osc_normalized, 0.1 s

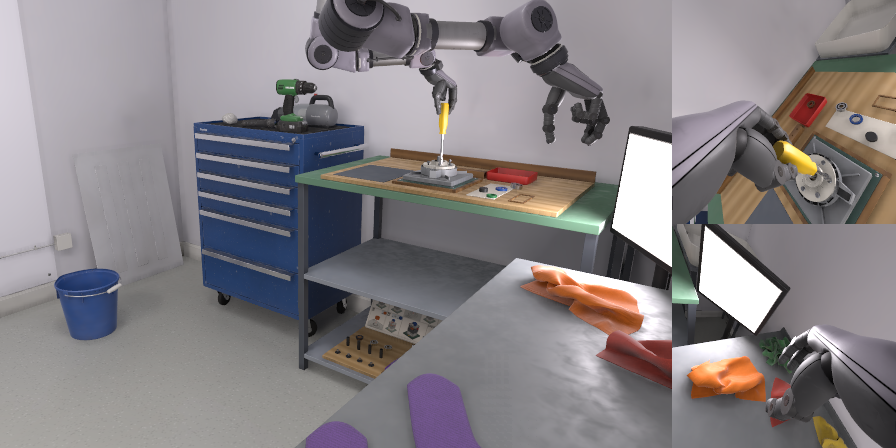R 380 -400 1120, 0 0 -100, 98 -18 0, 53, tips 15 13 124, 24 81 125, 5 81 126, -11 40 66, -27 38 59. L 415 377 1107, 2 4 -100, -92 -39 -3, 18, tips 14 -27 124, 22 -63 125, 5 -59 125, -12 -43 56, -28 -40 51. Base. Camera -215 -1330 1243, 15 95 -29, 99 -15 1

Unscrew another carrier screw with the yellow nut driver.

[0.000, 0.000, 0.000, 0.000, 0.000, 0.000, -0.10, 0.000, 0.000, 0.000, 0.000, 0.000, 0.000, 0.000, 0.000, 0.000, 0.000, 0.000, 0.000, 0.000, 0.000, 0.000, -0.005, 0.005, 0.001, 0.014, -0.002, 0.354, 0.92, 0.000, 0.000, 0.000, 0.000, 0.000, 0.000, 0.000, 0.000, 0.000, 0.000, 0.000, 0.000, 0.000, 0.000, 0.000, 0.000, 0.000, 0.000]
